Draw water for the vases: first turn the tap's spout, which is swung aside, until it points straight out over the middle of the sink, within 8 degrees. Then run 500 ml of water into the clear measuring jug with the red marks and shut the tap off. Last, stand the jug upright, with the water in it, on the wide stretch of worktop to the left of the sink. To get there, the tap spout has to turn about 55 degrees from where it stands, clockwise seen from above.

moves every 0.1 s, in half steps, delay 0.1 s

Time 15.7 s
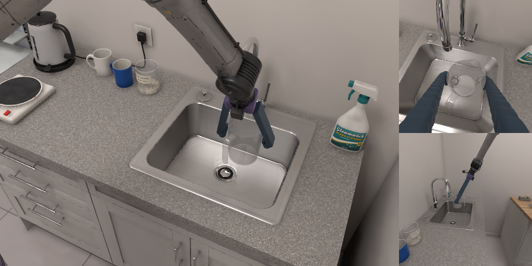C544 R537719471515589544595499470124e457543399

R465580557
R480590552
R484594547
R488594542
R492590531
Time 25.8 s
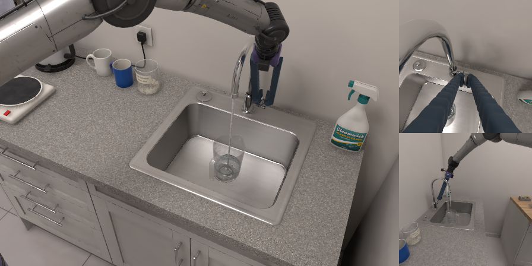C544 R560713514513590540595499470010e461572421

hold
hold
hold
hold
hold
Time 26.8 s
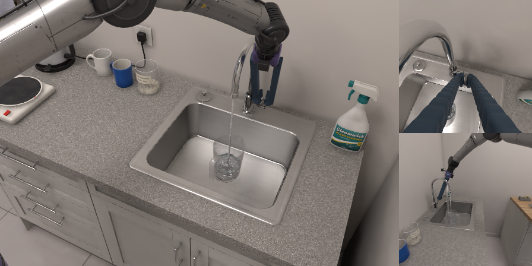C544 R560713514513590540595499470010e461572421

hold
hold
hold
hold
hold
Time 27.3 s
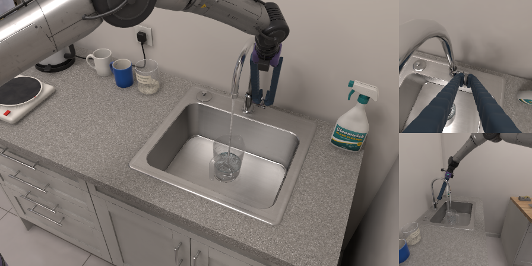C544 R560713514513590540595499470010e461572421

R497496490
R502488501
R509480516
R516472530
R519474535
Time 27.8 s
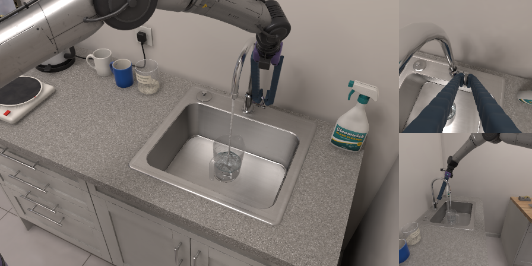C544 R561712516512591539595500470010e462578423

R513482527
hold
hold
hold
hold
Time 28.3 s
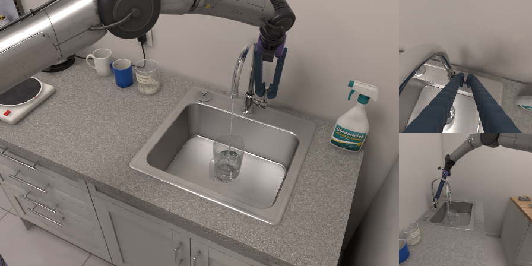C544 R562710520512591540595500470010e462580425

hold
hold
hold
hold
hold
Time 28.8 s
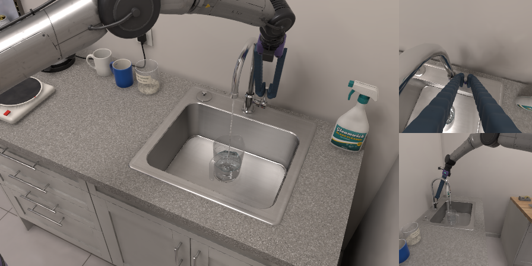C544 R562710520512591540595500470010e462580425

hold
hold
hold
hold
hold
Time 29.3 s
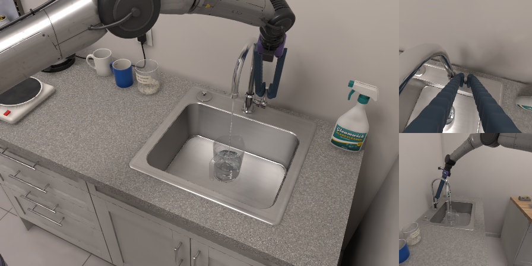C544 R562710520512591540595500470010e462580425

hold
hold
hold
hold
hold
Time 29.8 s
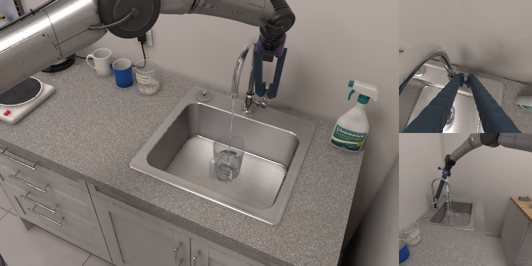C544 R562710520512591540595500470010e462580425

hold
hold
hold
hold
hold
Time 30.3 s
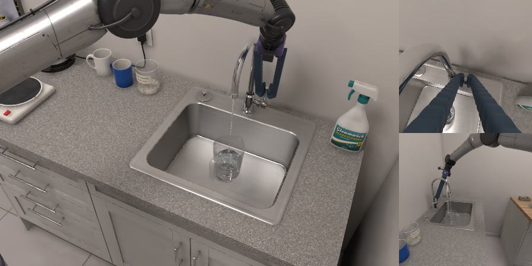C544 R562710520512591540595500470010e462580425

hold
hold
R503494503
R508492514
R514490525
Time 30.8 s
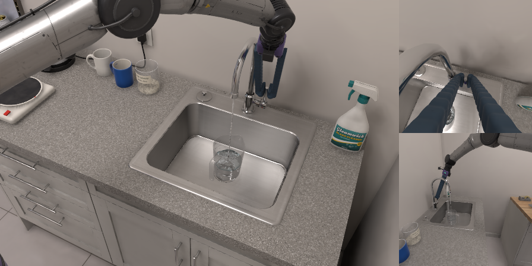C544 R563710520512591540595500470010e462582425

R517492532
R516496532
R511496521
hold
hold
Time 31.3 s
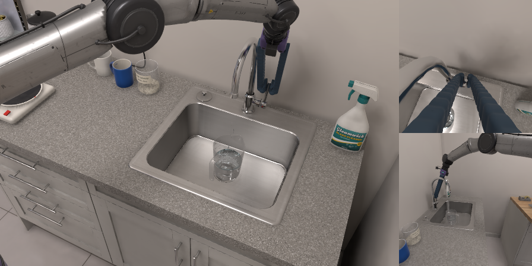C544 R565709525512591539595501470010e463590427

hold
hold
R508498514503500497524
hold
hold
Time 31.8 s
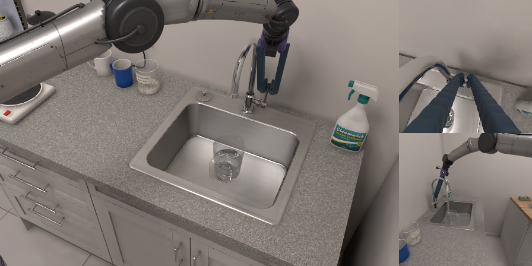C544 R565709526513591540595500470022e463590428

R500498500
hold
hold
hold
hold
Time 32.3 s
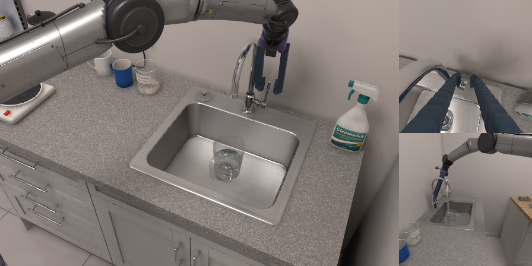C544 R566709527513591540595500470034e463590428

hold
hold
R494482487
R489468472500500500503
R482454448
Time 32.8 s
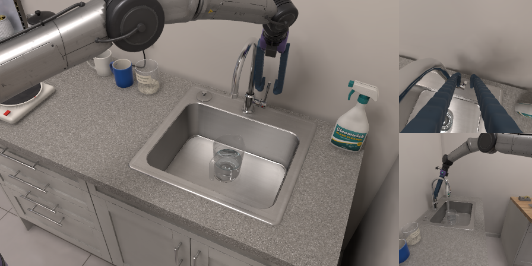C544 R566709526513591540595500470034e463587427

R477458427499500502514
R475480409
R475504398497500501508
R476522396
R472528399497498503514
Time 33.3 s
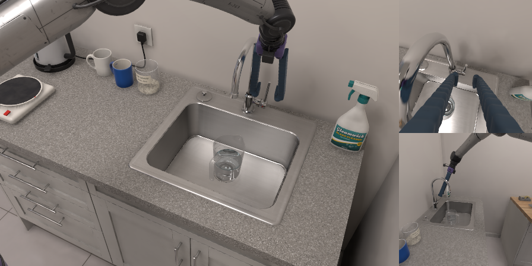C544 R560703503514590541595499469057e459558413

R464538409499498504500
R454548420499498502536
R439558436
R430564449499498502540
R426566465502496501531
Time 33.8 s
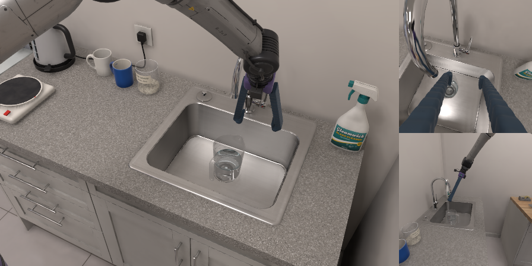C544 R549715483514590542596499470107e460551405

R422568474502496501540
R425564482
R435556486501498503518
R451540488
R468524490500498500500
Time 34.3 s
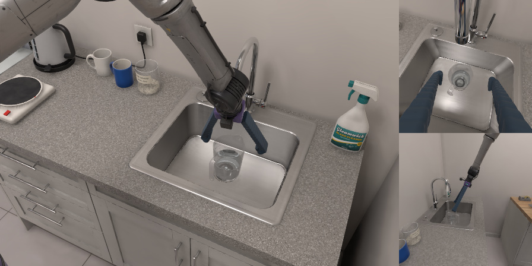C544 R529735476513588545596500472172e460552404

R482510495500498500500
hold
hold
hold
R502512507
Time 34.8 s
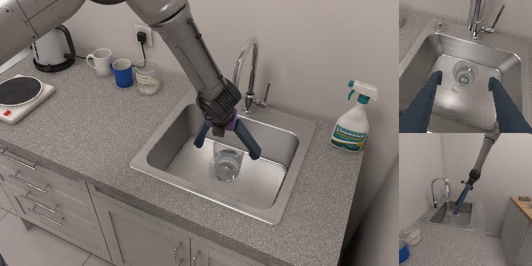C544 R527737476513588545596500473172e460553405

R504532517500500500497
R507558531
R511572538
R511578538
R511572538
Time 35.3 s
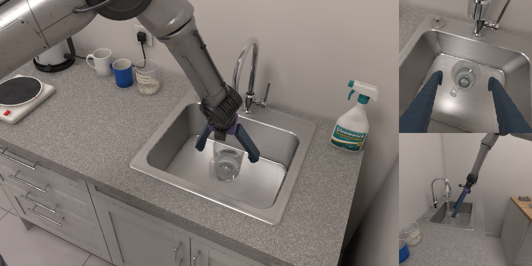C544 R528752483512589544596500473169e465568412

R507552531
R507532520
R505512508
hold
hold
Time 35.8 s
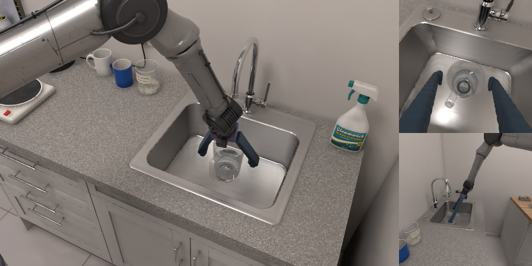C544 R530763489512589545596500473169e466577415

R501496498500500500460
R499496497500500500460
R498496499500500500460
R500496500500500500471
hold
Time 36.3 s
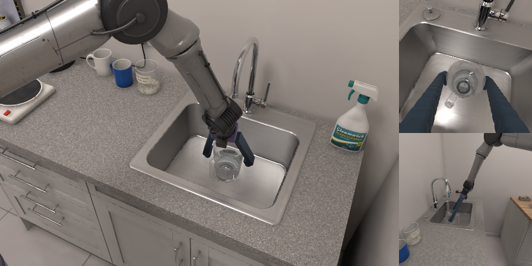C544 R530763489513589545596500473125e466577415

hold
hold
hold
R500482496
R496464494
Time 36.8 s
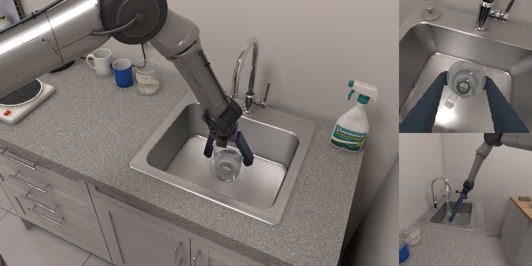C544 R530763489513589545596500473124e466577415

R493438491
R489418485
R484404485
R476398484
R466396483
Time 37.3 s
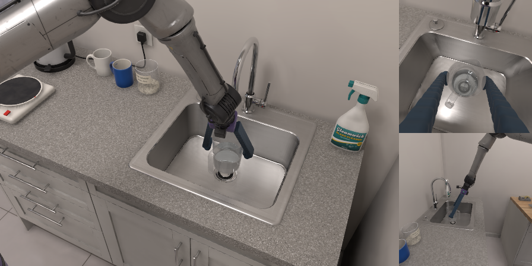C544 R527745486513588545596500473124e460558411

R459398484
R455402485
R454408486
R457418490
R463432490
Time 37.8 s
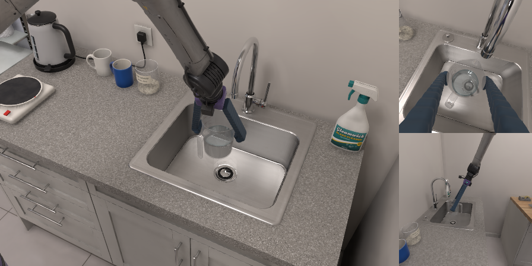C544 R517720482513588545596499473124e448536407

R473450492
R481466495
R491480496
hold
R499492497
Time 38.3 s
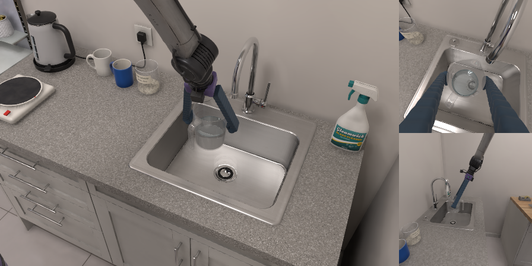C544 R511712481513589545596500473124e443530405

hold
R496492499
R483492504501498498500
R468492511
R450492519500496500500
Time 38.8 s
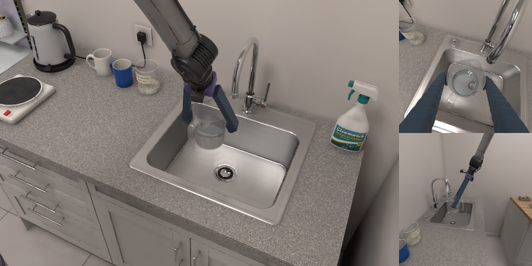C544 R509712482513588545597499474124e442529406

R435492524499494502500
R422494534499492502500
R408494538499490502500
R402492542501490503500
R402492542501490503500
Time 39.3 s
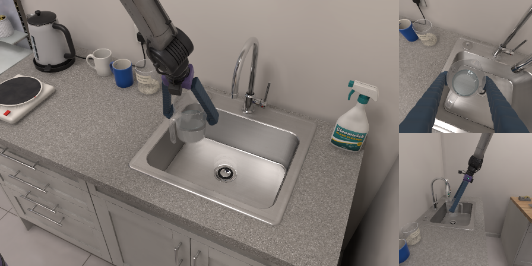C544 R489712492510589545598499480124e432524414

R401494541500490504500
R400494543501490503500
R402492542501492503500
R401492539501492503500
R401494541499490502500
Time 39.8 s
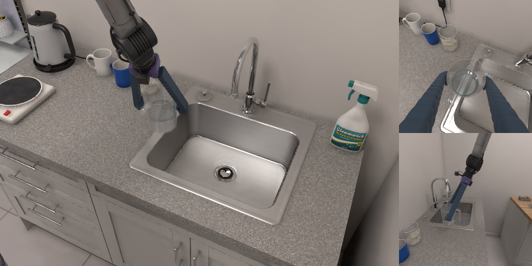C544 R463711504506588546599500487124e420521424

R402494542499490502500
R406494539501490503500
R415492536504490501500
R429492528501492503500
R440496522499494502500
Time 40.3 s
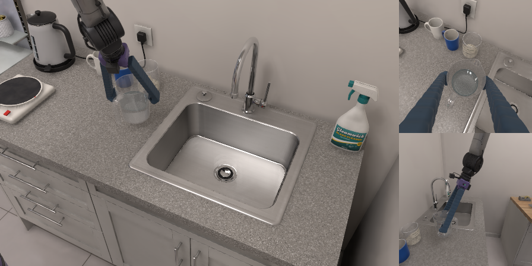C544 R439711516503588547600500495124e407519433

R454498519
R463502513502496501500
R469508509
R471516508
R478524507499498502500
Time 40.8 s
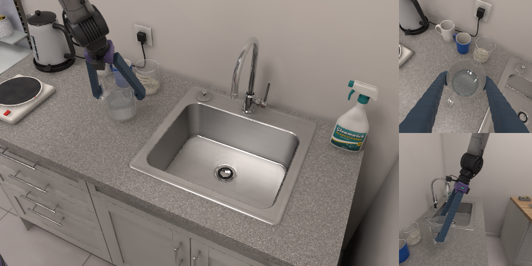C544 R428714521501588547600500498124e403521438

R484528502
R492526499
R495518496
R498508495
hold
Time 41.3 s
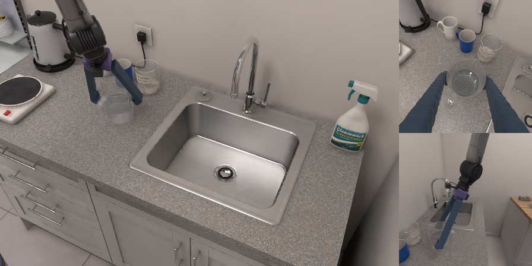C544 R425720522500588547600501499124e405526442

hold
R499510497501500498538
hold
hold
hold
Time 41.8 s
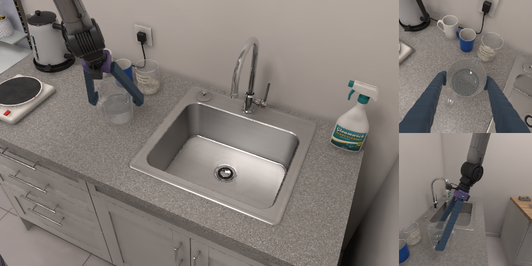C544 R425722522500588547600500499162e405527443

hold
R499496497
R498490495
R499474487
R499452474500500500506
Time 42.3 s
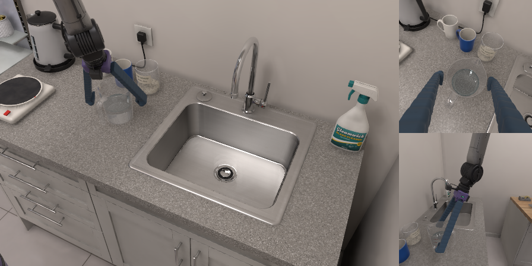C544 R425721522501588547600500499162e404525442

R498434465
R499420459500500500510
R499412452
R499412452497500501504
R499420457
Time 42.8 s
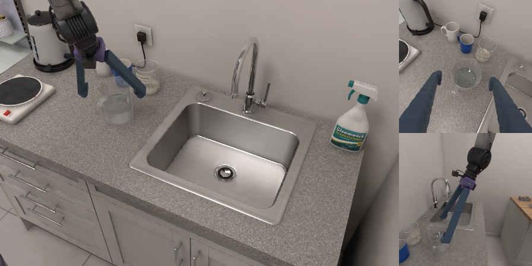C544 R425701511501588548600499499178e397508424

R500438466
R499458476
R499476487
R498490495500500500500
R499496497
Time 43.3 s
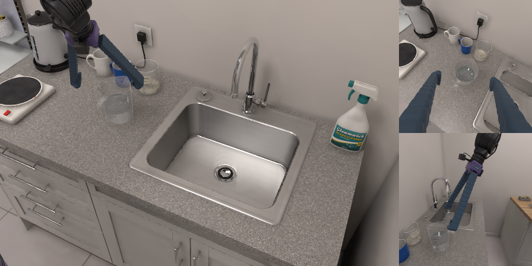C544 R425689505501588547600500499178e393500415

hold
hold
hold
hold
hold
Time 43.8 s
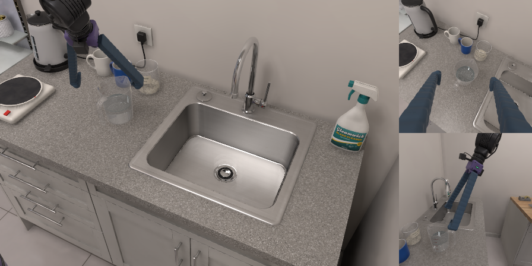C544 R425689504501588547600500499178e393500415

hold
hold
hold
hold
hold
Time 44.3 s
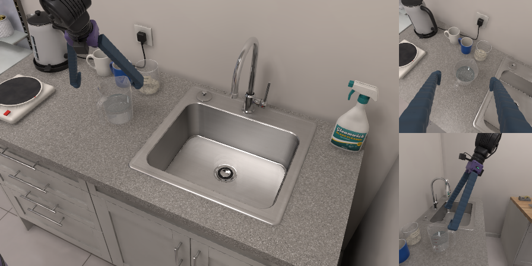C544 R425689504501588547600500499178e393500415

hold
hold
hold
hold
hold
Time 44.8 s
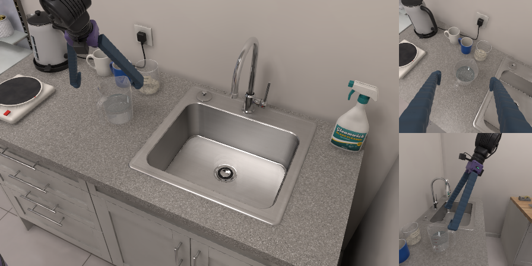C544 R425689504501588547600500499178e393500415

done
